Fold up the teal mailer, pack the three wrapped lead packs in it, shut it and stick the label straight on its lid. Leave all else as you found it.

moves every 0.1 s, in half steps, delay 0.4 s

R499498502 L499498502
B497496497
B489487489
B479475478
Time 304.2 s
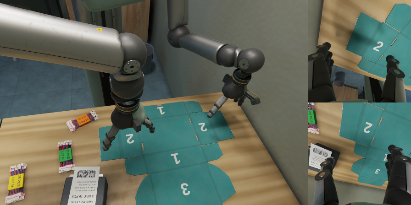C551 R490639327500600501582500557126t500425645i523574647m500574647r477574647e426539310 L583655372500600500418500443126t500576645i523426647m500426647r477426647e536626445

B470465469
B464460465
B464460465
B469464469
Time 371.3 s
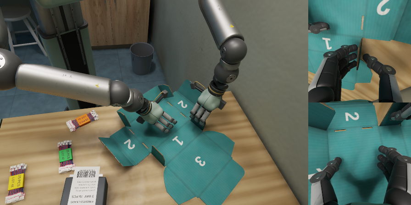C551 R522673367552580530563488424087t500446645i523552646m500552647r477552646e414591339 L560667365488599488571517568011t500516644i523487646m500487646r477490646e543568437

Rr500487501 Lt500496500i500504500m500505500r500501500
L499498502t500501500i500504500
L489494507t500496498i500501499m500501499r500504498
L481488513t500490495i500503498m500504497r500507497
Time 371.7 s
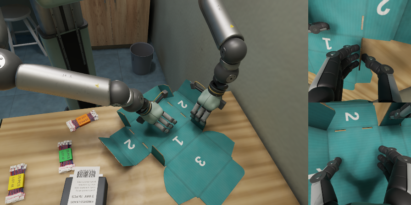C551 R522673367552580530563488424087t500446645i523552646m500552647r477552646e414591339 L560667365488599488571517568002t500512645i523492646m500492647r477494647e543568437

L477486520t500486494i500504498m500505497r500508497
L475488526t500487494i500504498
L472492529m500505498
Rt500502501 L470498530i500505498m500506498r500508497
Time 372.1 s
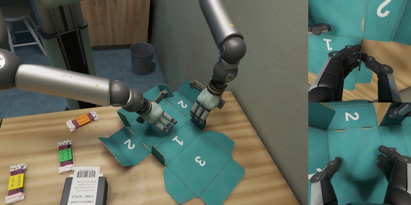C551 R522673367552580530563488424088t500446645i523552646m500552647r477552646e414591339 L558665366488599488571517568000t500511645i523494646m500494646r477494646e545567440

R488536505 L469504532
L469508532e510500522
L472514531
L472520531
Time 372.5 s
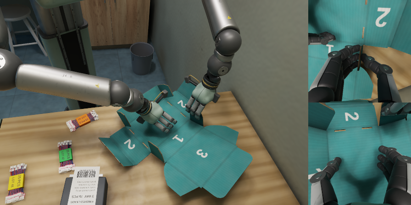C551 R522673367552580530564488424088t500445645i523552646m500552647r477552646e414590339 L554664371489599487571517568000t500510644i523494646m500494646r477494646e549566448

L474526532
Rt500503501 L475528528
L478534525
L481536521
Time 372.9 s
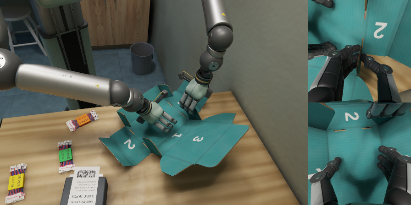C551 R522673367552580530564488424088t500446645i523552646m500552647r477552646e414590339 L548665376489599487571517568000t500510644i523494646m500494646r477494647e552567454

L489528515
L495520509t500490496m500508497
hold
Rt500504501
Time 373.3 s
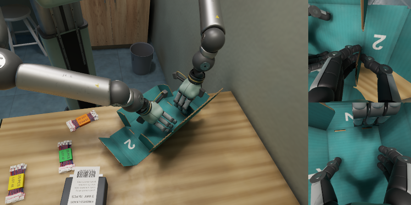C551 R522673367552580530564488424088t500446645i523552646m500552647r477552646e414590339 L544670380488599487571517568000t500509643i523494646m500494647r477494647e552569456

Rr500487502 L501508504
hold
R488532505t500502501i500501501m500502500r500489502
R485514500i500501500e495500496 Lm500509496r500509496
